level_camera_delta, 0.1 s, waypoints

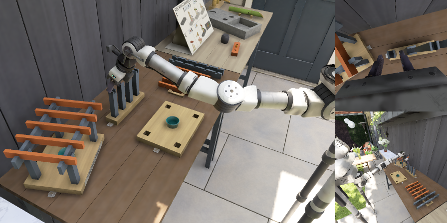R -192 639 895, -42 88 20, 44 0 90, 44. Camera 828, 3 65 76, 100 -4 0

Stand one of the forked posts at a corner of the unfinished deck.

R496534504
